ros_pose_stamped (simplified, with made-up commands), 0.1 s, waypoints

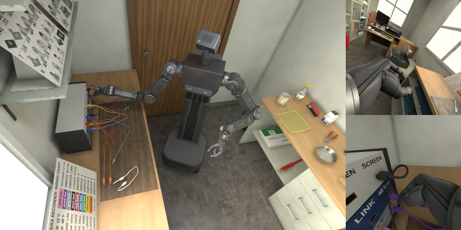R 228 -796 126, 37 -63 -68, -86 -51 0, 0, tips 12 33 105, 14 45 106, 5 36 60, -8 34 54, -18 33 49. L 501 181 202, 56 -74 -37, -76 -64 11, 13, tips 13 -21 104, 13 -57 105, 5 -36 63, -8 -34 55, -18 -33 50. Base. Camera 1190 46 1282, -64 -12 -76, -28 96 8
right_pose: {position: {x: 0.2277, y: -0.7963, z: 0.1265}, orientation: {x: 0.797, y: -0.454, z: 0.346, w: 0.198}}
right_gripper: {position: 0.0000}
right_thumb: {thumb_x: 0.0124, thumb_y: 0.0325, thumb_z: 0.1053}
right_index: {index_x: 0.0137, index_y: 0.0448, index_z: 0.1060}
right_middle: {middle_x: 0.0051, middle_y: 0.0364, middle_z: 0.0602}
right_ring: {ring_x: -0.0083, ring_y: 0.0336, ring_z: 0.0536}
right_little: {little_x: -0.0176, little_y: 0.0329, little_z: 0.0485}
left_pose: {position: {x: 0.5012, y: 0.1809, z: 0.2021}, orientation: {x: 0.764, y: -0.322, z: 0.485, w: 0.278}}
left_gripper: {position: 0.0129}
left_thumb: {thumb_x: 0.0128, thumb_y: -0.0212, thumb_z: 0.1042}
left_index: {index_x: 0.0127, index_y: -0.0571, index_z: 0.1052}
left_middle: {middle_x: 0.0054, middle_y: -0.0363, middle_z: 0.0626}
left_ring: {ring_x: -0.0083, ring_y: -0.0339, ring_z: 0.0553}
left_little: {little_x: -0.0182, little_y: -0.0331, little_z: 0.0501}
base: {forward: 0.0000, left: 0.0000, turn_left: 0.000}

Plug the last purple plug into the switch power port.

right_pose: {position: {x: 0.2291, y: -0.7980, z: 0.1258}, orientation: {x: 0.797, y: -0.454, z: 0.346, w: 0.198}}
right_thumb: {thumb_x: 0.0139, thumb_y: 0.0504, thumb_z: 0.0985}
right_index: {index_x: 0.0172, index_y: 0.0257, index_z: 0.0980}
right_middle: {middle_x: 0.0051, middle_y: 0.0364, middle_z: 0.0567}
right_ring: {ring_x: -0.0083, ring_y: 0.0336, ring_z: 0.0512}
right_little: {little_x: -0.0167, little_y: 0.0330, little_z: 0.0470}
left_pose: {position: {x: 0.5012, y: 0.1813, z: 0.2020}, orientation: {x: 0.763, y: -0.320, z: 0.487, w: 0.278}}
left_gripper: {position: 0.0133}
left_index: {index_x: 0.0126, index_y: -0.0569, index_z: 0.1052}
left_middle: {middle_x: 0.0053, middle_y: -0.0371, middle_z: 0.0619}
left_little: {little_x: -0.0180, little_y: -0.0333, little_z: 0.0492}
base: {forward: 0.0001, left: -0.0004, turn_left: 0.000}
